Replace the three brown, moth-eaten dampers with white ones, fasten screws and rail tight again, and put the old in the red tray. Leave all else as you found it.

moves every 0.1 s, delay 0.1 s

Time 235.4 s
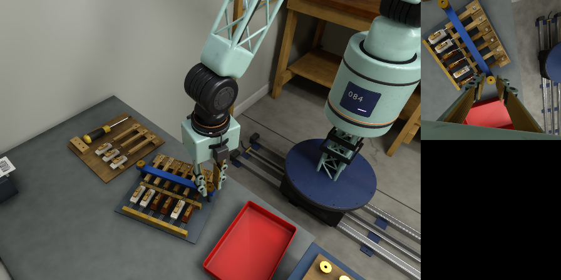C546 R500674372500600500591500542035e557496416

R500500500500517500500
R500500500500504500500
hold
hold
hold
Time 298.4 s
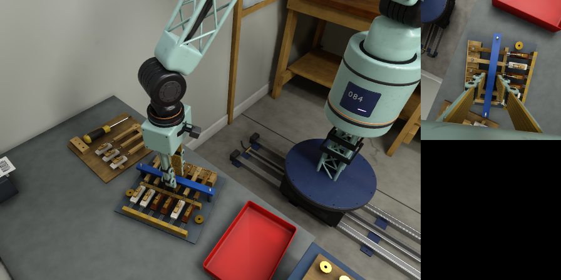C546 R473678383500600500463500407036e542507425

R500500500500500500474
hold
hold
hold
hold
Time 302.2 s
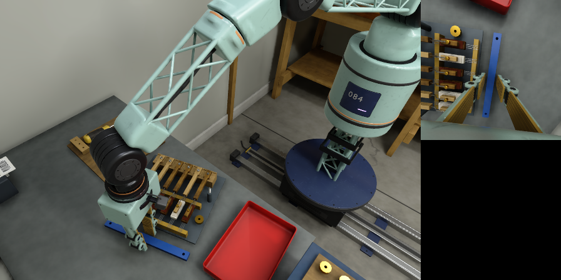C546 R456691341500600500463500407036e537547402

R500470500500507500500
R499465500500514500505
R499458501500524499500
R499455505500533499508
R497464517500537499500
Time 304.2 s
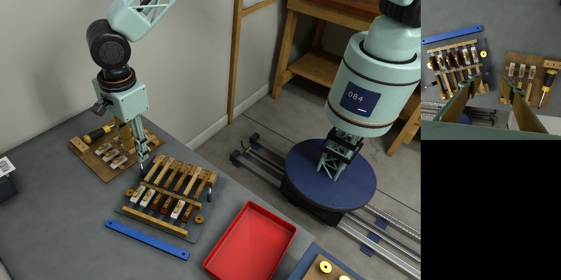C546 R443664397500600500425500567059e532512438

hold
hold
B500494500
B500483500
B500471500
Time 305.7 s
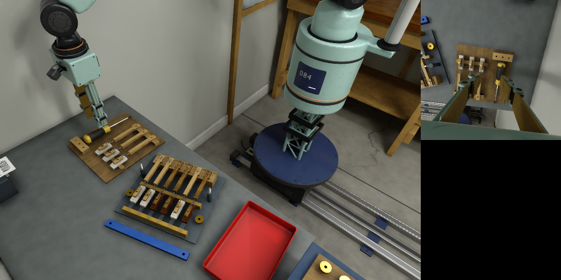C546 R400664436500600500425500566059e491512474

B500476500
B500488500
hold
hold
hold
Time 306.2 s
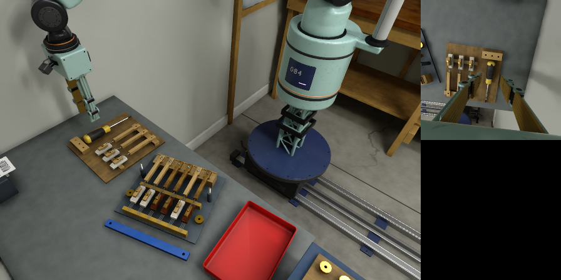C546 R394664441500600500425500566059e482513482

hold
hold
R500506500
R501514499
R501523499
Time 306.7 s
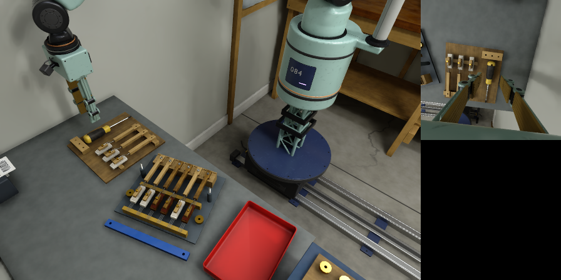C546 R394665441500600500425500566059e482513481

R501528499
R500528500
R500524500
R500517500
R500511500
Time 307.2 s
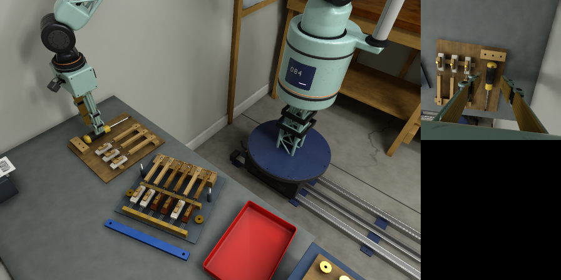C546 R394679441500600500425500566059e479521479

R500506500
hold
hold
hold
hold
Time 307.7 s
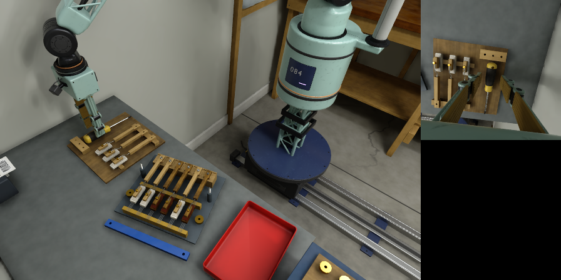C546 R394682441500600500425500566059e478523479

R501505500500500500494
R502510500500500500491
R501513500
R501512500
R500511500
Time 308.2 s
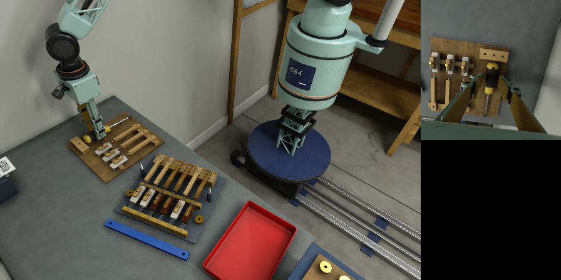C546 R394686441500600500425500566050e477525478

R500509500
R500505500
R500502500
hold
hold
R500500500500500500470
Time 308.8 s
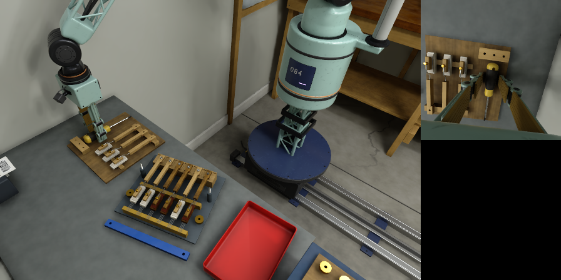C546 R394689441500600500425500566050e476528478

hold
hold
hold
hold
hold
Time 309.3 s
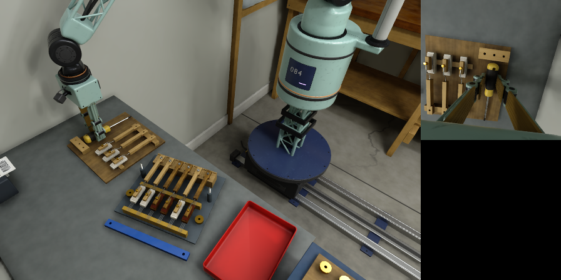C546 R394689441500600500425500566032e476528478

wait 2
R500495500
R500489500
R500484500499500500500
R500483500499500501500
R499482499497500502500
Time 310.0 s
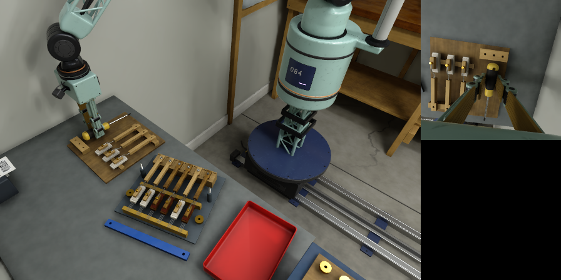C546 R394684441499600499425500566032e477525479

R497482496496500503500
R493485492495500504500
R488487486494500505500
R484487482492499506500
R480486478491500508500
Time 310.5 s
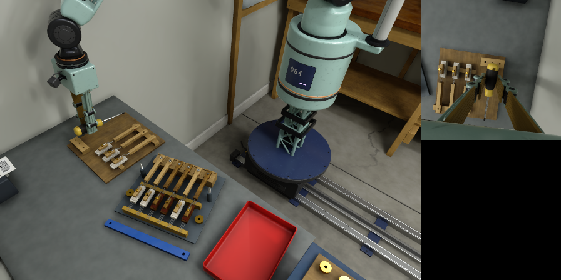C546 R390676436492599490425500566032e480517481

R477484475490500509500
R476484473490500509500
R475485472490500509500
R474484471489500510500
R474485472489500510500
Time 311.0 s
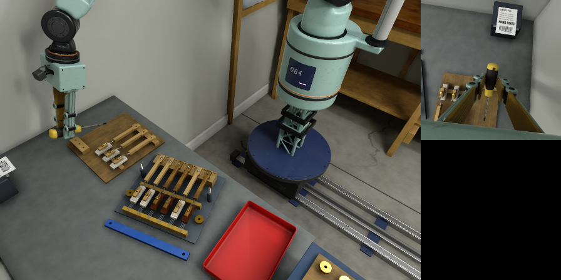C546 R379669423479595476425500566032e481515481

R475485473489500510500
R477486474489500509500
R479487476490500509500
R481488480491500508500
R484491483492500507508
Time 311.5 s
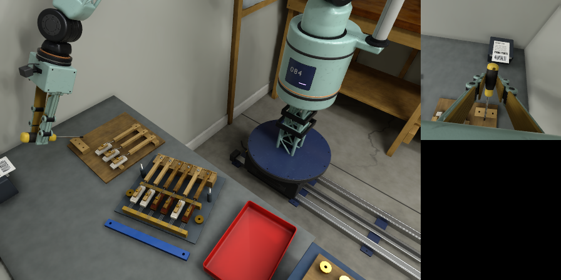C546 R366661408463583458425500566032e481516481

R488495488493499506500
R492499492494500506500
R496507497496500504500
R499514500498500502500
R500516501
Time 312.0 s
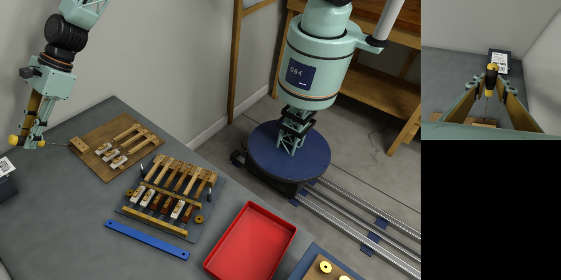C546 R361660403457576451425500566033e479519481

R501511500
R504503504501500498500
R508497507504500497507
R509492509505500496500
R508492508506500495500
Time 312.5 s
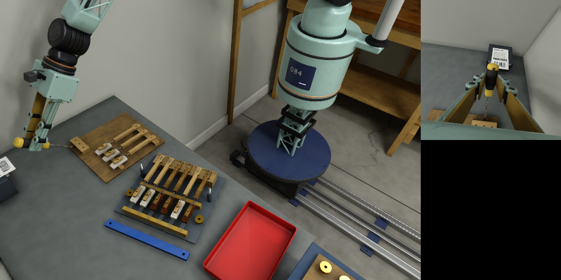C546 R363664405458577452425500566033e478520481

R508493508506500494500
R507493507507500494500
R507492507507500494500
R507491508508500493500
R508490510509500492500
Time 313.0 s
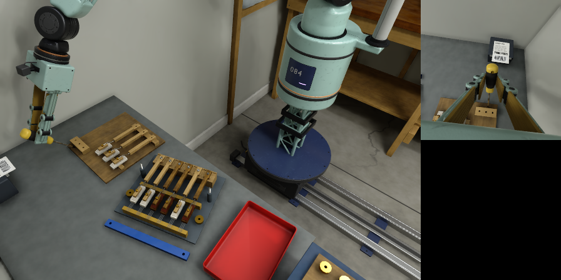C546 R367659409467586462425500566032e481516481

R509490510509500491500
R509491511509500492500
R509492511510500492500
R510492510510500492500
R510494510509500492500
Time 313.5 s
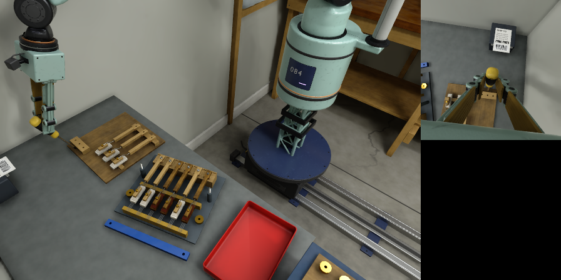C546 R372654415480595477425500566032e482516479

R511495510509500492500
R510496510509500492500
R510497509508500492500
R509498509507499493500
R509499508507499494500
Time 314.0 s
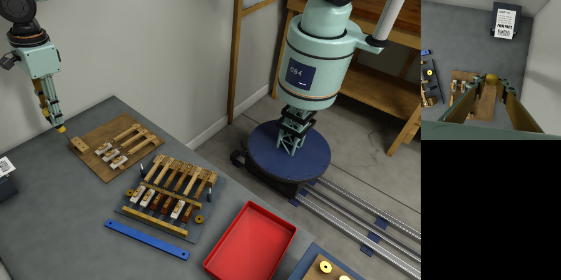C546 R377652421493599492425500566032e481521476

R508499507506500494500
R506500505505500495500
hold
hold
hold
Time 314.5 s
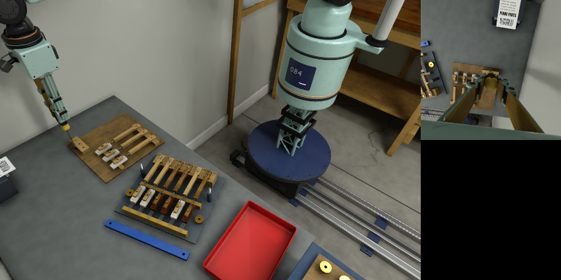C546 R379651424500600500425500566032e479526474

R500500500500500500490
hold
hold
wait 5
R501500499
hold
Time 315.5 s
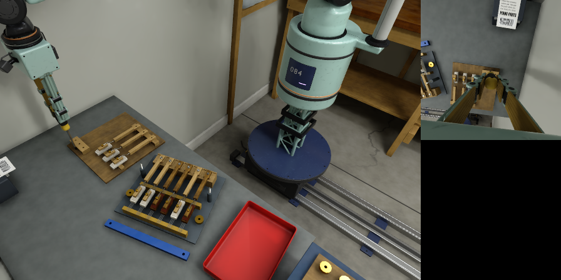C546 R379651424500600500425500566031e479527474

hold
hold
R500491500
R500481500500502500500
R500469500500511500500
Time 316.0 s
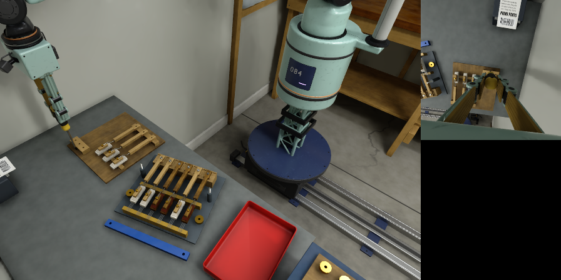C546 R380650424500600500425500566031e479526474

R501464500500521500500
R508464499500528499500
R516469496500533500500
R529479492500535500500
R540489489500535499500
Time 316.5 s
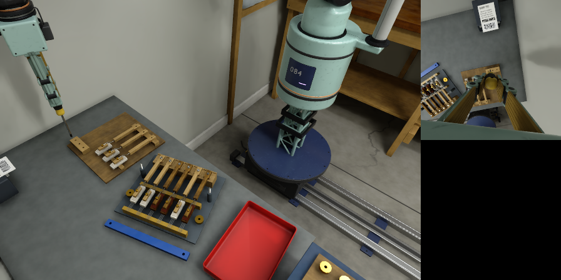C546 R383633423500600499459500591031e485514475

R547497488501535499500
R548499488501536498500
R549499487500536498500
R549499488500536498500
R549499488500535498500
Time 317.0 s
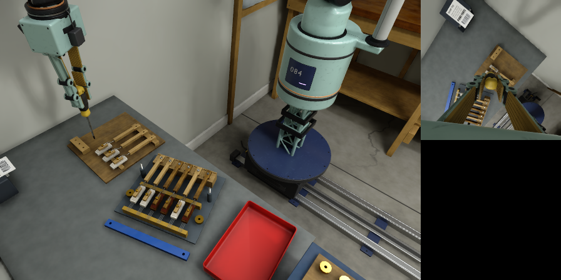C546 R408630417498600500527501596031e500494472

R547500488500534498500
R546499488500534498500
R546499488500534498500
R547499488500534498500
R547500488500534498500
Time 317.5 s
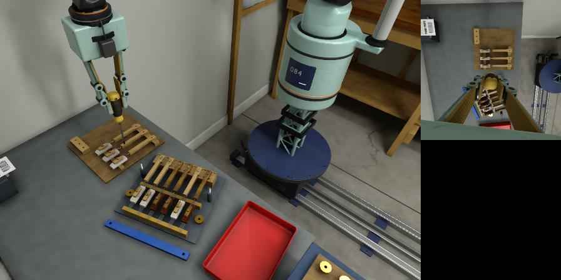C546 R432630411498600500577501564031e516480469

R547500488500535498500
R546499488500534498500
R546499488500534498500
R546500488499534498500
R541505489499534498500
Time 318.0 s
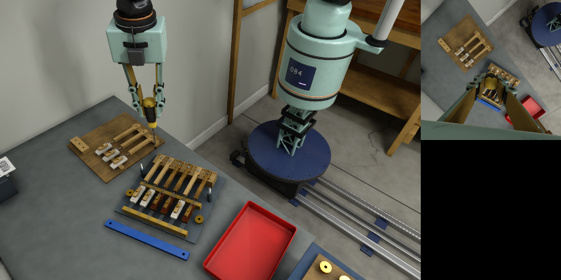C546 R460630404498600500600502496031e530471465

R532512492500533498500
R520517494500526498500
R508516497500515498500
R501511500500507499500
hold
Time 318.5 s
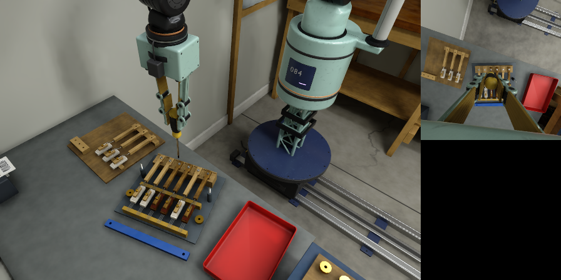C546 R476636401500600500585500447031e536470461

hold
hold
hold
hold
R500503498
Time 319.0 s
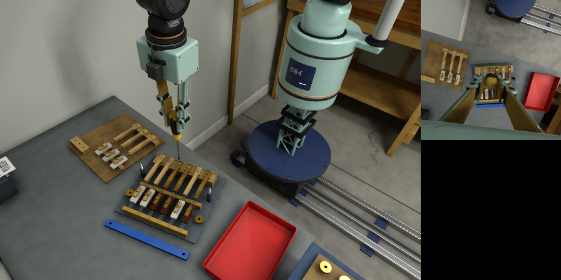C546 R475637401500600500584500446031e535471461

R501507497
R501508497
R500506499
R499505500499500500500
R500505500
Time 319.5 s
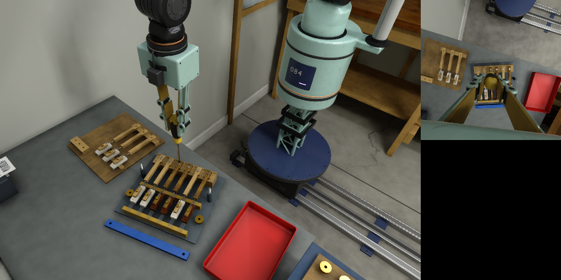C546 R475641400500600500584500446031e534472459

hold
hold
R500502500
hold
R500503500500498500500
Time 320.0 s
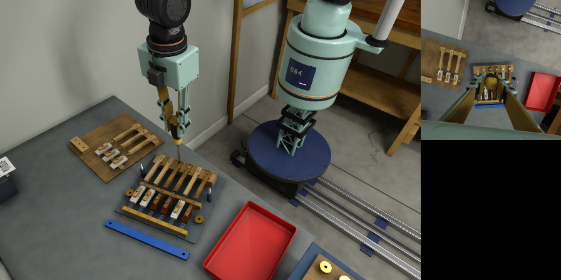C546 R475641400500600500584500446031e534473459

R500503500500483500500
R501503501500467500500
R501503501500461501500
R501502501500460501500
R500502500500459500500
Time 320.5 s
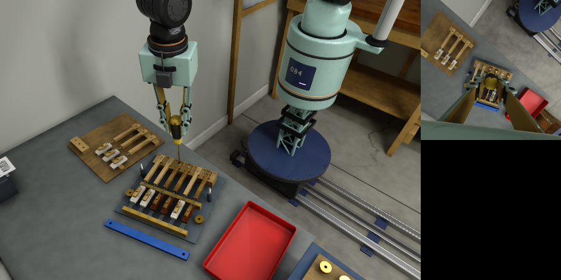C546 R476641400500600499600500491031e534472459

R499502500500459500500
R500502501500460500500
R500502501500459501500
R500502501500459501500
R499502500500459501500
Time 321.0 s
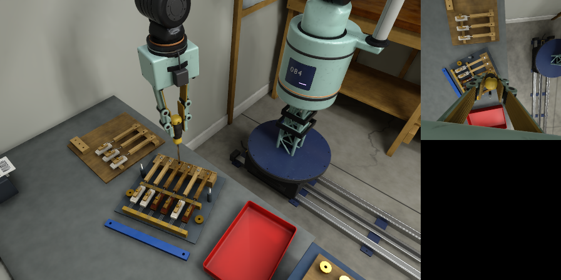C546 R476641400500600500577500564031e533473459

R499502500500460500500
R499502500500460501500
R500502500499459501500
R499502500499459501500
R499502499499459500500
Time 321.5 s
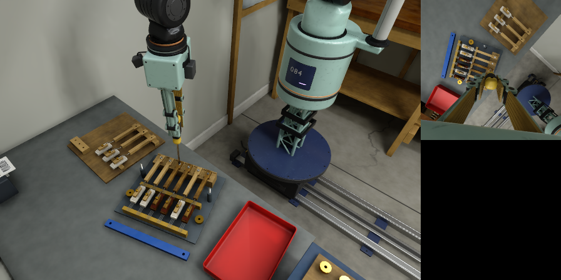C546 R475641401500600500510500599031e533473459

R499502499499460500500
R500502499499460501500
R500502499499459501500
R500502499499459500500
R499502499499459500500
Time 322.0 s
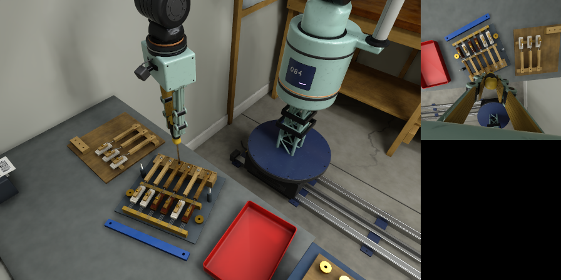C546 R475641401500600501438499578031e533473459

R500502499499460500500
R500502499499460500500
R500502498499459500500
R500502499499459500500
R500502499499460500500
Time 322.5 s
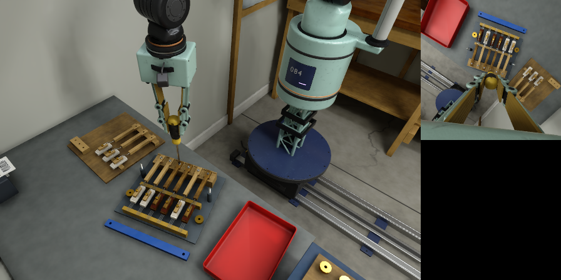C546 R475641400500600501401499511031e533473459

R500502499499460499500
R500502499499460499500
R501502499499459500500
R501502499499459500500
R501502499500459500500
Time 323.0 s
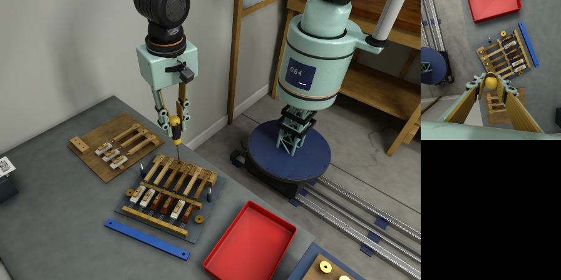C546 R475641400500600500416500445031e533473459

R500502499500460499500
R501502500499460500500
R501502500499459500500
R501502499500459500500
R501502499500460500500
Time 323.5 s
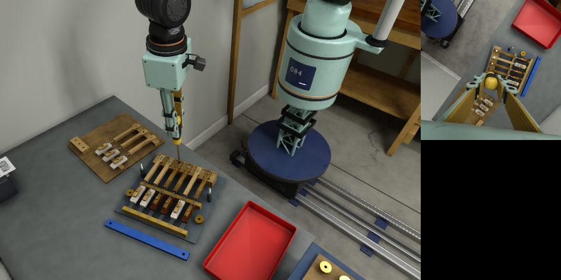C546 R475641400499600500487500401031e533473459

R501502500500459500500
R501502501499459500500
R500502500500465499500
R500502500500480500500
hold
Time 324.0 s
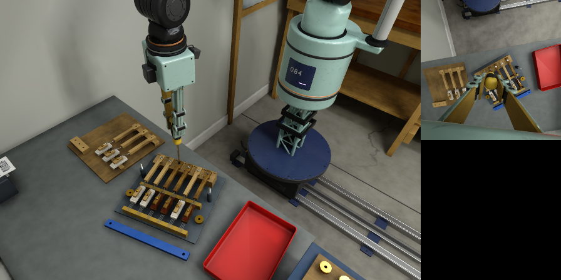C546 R475641400500600500554500416031e533473459

hold
hold
R500497499
R500493500500503500500
R500493500500517500500
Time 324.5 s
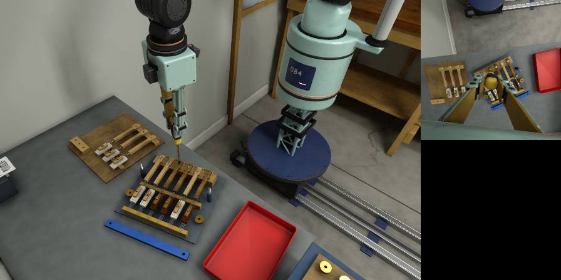C546 R475640399500600500555500417031e534472459

R499497500500532500500
R499500500500539500500
R499500500500540500500
R499500500500539500500
R500500500500539500500
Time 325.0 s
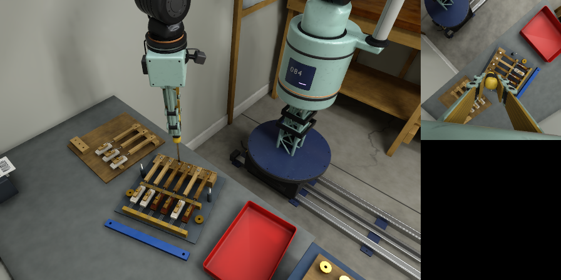C546 R475639400500600500502500400031e534472460

R500500500500540500500
R500500501500539500500
R499500501500539500500
R499500501500540500500
R500499500500540500500
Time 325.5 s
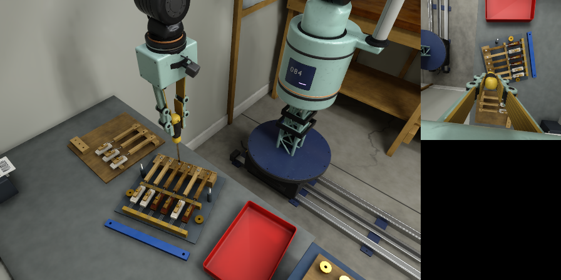C546 R475639400500600500432500427031e534472460

R500500500500539500500
R500500501500540500500
R500500501500540500500
R500499501500540500500
R500499500500539500500
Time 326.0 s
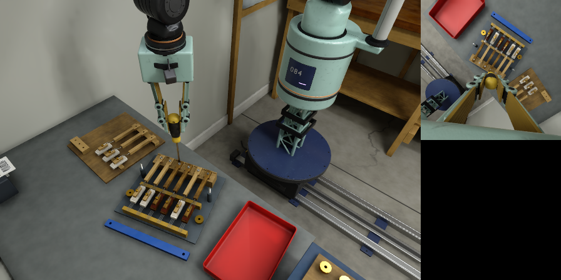C546 R475639400500600500400500503031e534472460

R501500500500540500500
R501500500500540500500
R501500501500540500500
R500500501500540500500
R500500500499540500500
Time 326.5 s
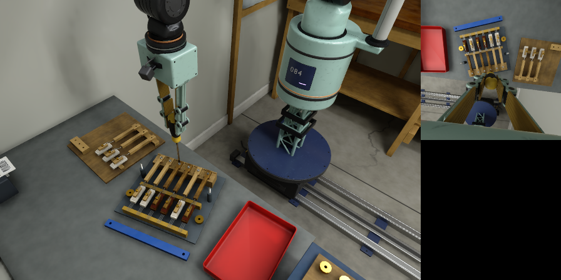C546 R475639401500600501431500572031e534472460

R501500500500539500500
R501499500500540500500
R501499499500540500500
R501500500500540500500
R500500500500540500500
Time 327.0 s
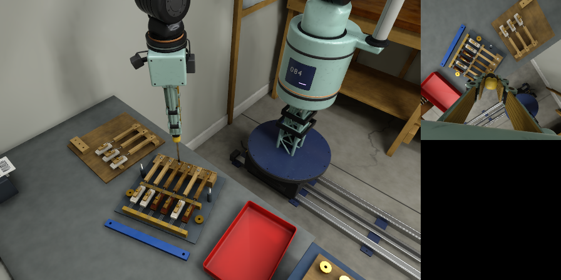C546 R475639400500600500501500600031e534472460

R500500500500539500500
R501499500499540500500
R501500499499540500500
R500499499500539500500
R500500499500539500500
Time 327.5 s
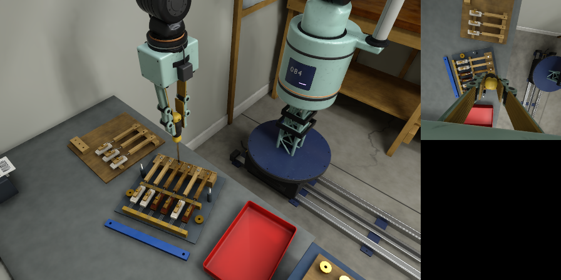C546 R476639400500600499571500571031e534471460

R501500500500536500500
R500500500500521500500
hold
hold
R500500500500500500500
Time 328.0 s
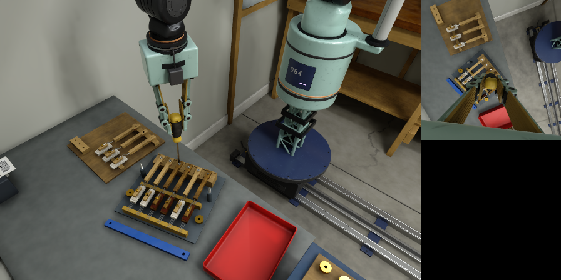C546 R476639400500600500593500536031e534472460

R501501500
R501502501
R500505501500501500500
R500506501500498500500
R500504500500483500500
R500502501500467500500
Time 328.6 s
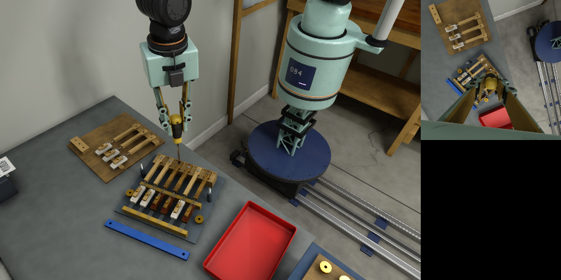C546 R476641400500600500593500537031e534472459

R500501501500461500500
R499501501501460500500
R499501500501460500500
R499501500501460500500
R499501500500460500500
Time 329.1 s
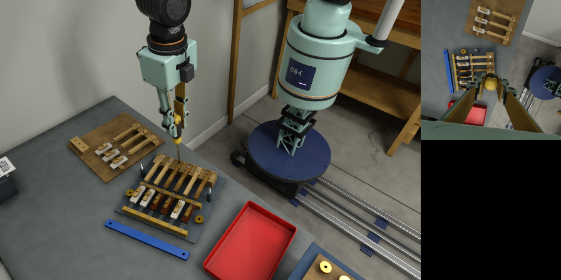C546 R475641401500600500546500589031e533472460

R499501501500461500500
R499501500500460500500
R499501499500460501500
R499501499500460501500
R499501499500460501500
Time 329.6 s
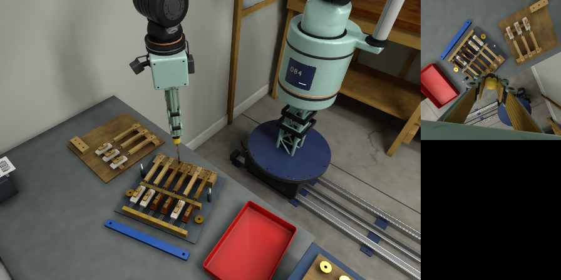C546 R475641401501600500471500596031e533473460

R499501499500461501500
R499501499500461501500
R499501498500460501500
R499501499499460501500
R500501499499460501500
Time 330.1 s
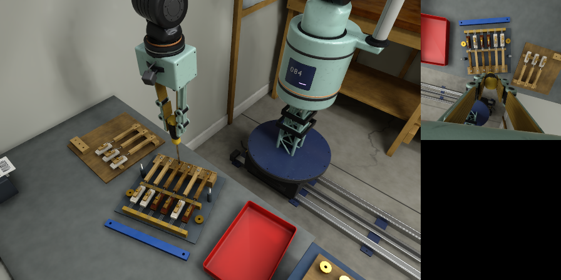C546 R474641400501600501412500548031e533473459

R500501498499460500500
R500501498500460500500
R501501499499461501500
R501501499499461500500
R500501499499460500500
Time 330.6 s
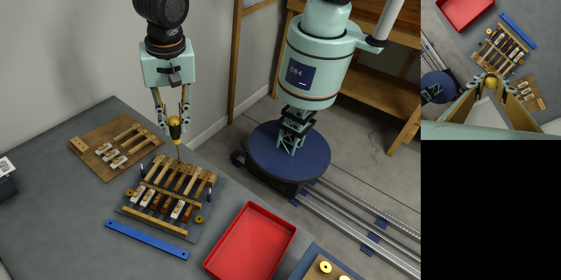C546 R475641400500600501404500474031e533473458

R500501499499460499500
R501501500499460500500
R501501499499460500500
R501501499499460500500
R501501500499461499500
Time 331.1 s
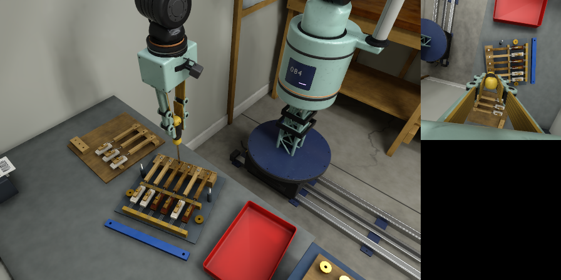C546 R475641400499600501450500413031e534473458

R501501500499461499500
R501501500499460499500
R501501500500460499500
R501501500499460499500
R501501500499464499500
